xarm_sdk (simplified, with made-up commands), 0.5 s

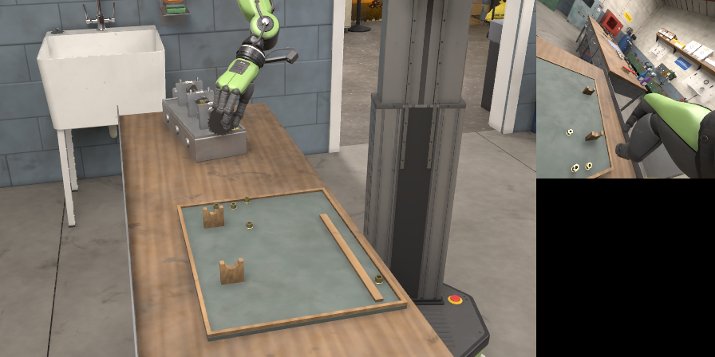R 406 -518 1079, 10 -21 -97, 89 -41 18, 13, tips 15 28 124, 15 66 125, 7 44 75, -10 40 66. Base. Camera 1707 -411 1562, -90 -2 -43, -2 100 -1
arm.set_servo_cartesian([406.3, -518.2, 1078.8, 169.5, 8.7, 63.5])
arm.set_gripper_position(111)
arm.move_thumb(14.8, 27.6, 124.3)
arm.move_index(15.1, 66.1, 125.4)
arm.move_middle(6.6, 44.1, 74.7)
arm.move_ring(-9.8, 40.3, 65.9)
base.move(0.0, 0.0, 0.0)

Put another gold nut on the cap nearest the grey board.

arm.set_servo_cartesian([405.3, -518.4, 1042.4, 169.6, 8.7, 63.5])
arm.set_gripper_position(110)
arm.move_thumb(14.9, 27.4, 124.3)
arm.move_index(14.5, 66.0, 125.4)
arm.move_middle(6.6, 44.0, 74.7)
arm.move_ring(-9.8, 40.3, 66.0)
base.move(0.1, 0.0, 0.0)
